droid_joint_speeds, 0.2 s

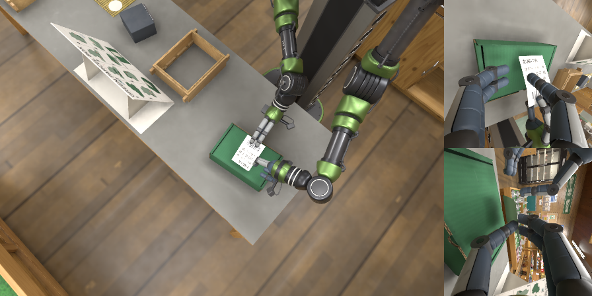R joints -57 8 73 -27 -54 50, 503 189 158, 93 29 -24, 23 7 97, 0, tips 0 -8 145, 12 6 146, -12 5 146. L joints 28 15 68 69 -97 79, 549 274 152, 15 -48 -86, 25 -83 50, 29, tips 0 24 146, 12 -23 146, -12 -23 147. Torso joints 801. Base. Camera 835 339 1167, -21 -19 -96, -78 62 5

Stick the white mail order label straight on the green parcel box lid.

[0.01, 0.03, -0.17, -0.04, 0.13, 0.07, 1.00, 0.000, 0.000, 0.000, 0.000, 0.000, 0.000, 0.000, 0.000, 0.000, 0.00, 0.00, 0.00, 0.00, 0.00, 0.00, 0.76, 0.000, 0.000, 0.000, 0.000, 0.000, 0.000, 0.000, 0.000, 0.000, 0.000, 0.000, 0.000, 0.00]
